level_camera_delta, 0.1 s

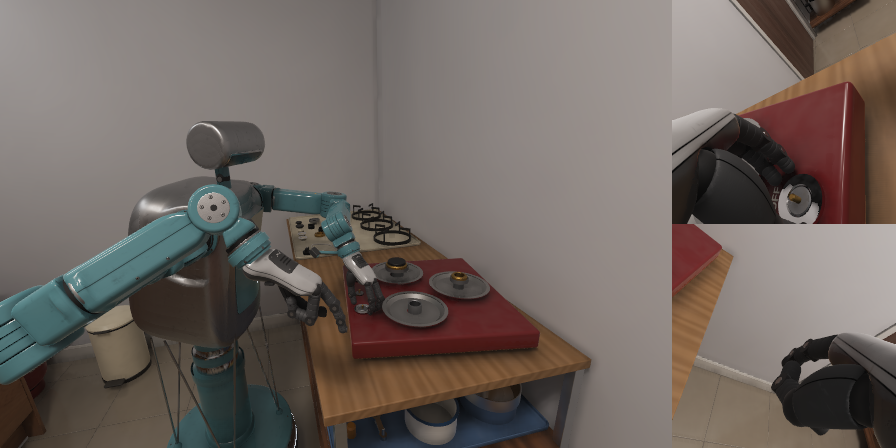R -70 297 421, 0 100 0, 97 0 -23, 0, tips 32 78 95, 29 110 121, 5 40 64. L 49 452 740, 0 100 0, -67 0 74, 50, tips 15 -14 125, 22 -79 126, 4 -78 125. Base. Camera 529, -1 29 96, 100 5 0

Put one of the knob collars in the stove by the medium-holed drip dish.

R500500500t500500500i500500500m500500500 L503479523500492500507t500503500i500495500m500498500 B500500500
